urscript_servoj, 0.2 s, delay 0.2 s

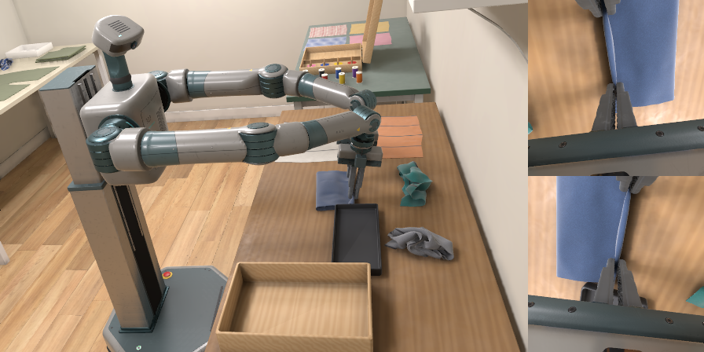R joints 91 7 -100 44 104 -91 -54, 748 -81 25, -17 1 -98, 99 2 -17, 7. L joints 90 2 -100 40 104 -91 -52, 748 45 26, -17 0 -99, -99 -1 17, 4. Torso joints 605. Base. Camera 711 -1421 895, -15 85 -50, 99 10 -13
servoj([1.5812, 0.1214, -1.7492, 0.7745, 1.8170, -1.5800, -0.9467]) # right
rq_move(240) # right
servoj([1.5769, 0.0342, -1.7509, 0.6916, 1.8135, -1.5939, -0.9129]) # left
rq_move(247) # left
set_torso([0.605])
set_base([0.000, 0.000, 0.0000])

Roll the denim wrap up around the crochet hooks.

servoj([1.5809, 0.1223, -1.7485, 0.7781, 1.8168, -1.5805, -0.9434]) # right
rq_move(195) # right
servoj([1.5764, 0.0369, -1.7502, 0.6967, 1.8126, -1.5946, -0.9103]) # left
rq_move(216) # left
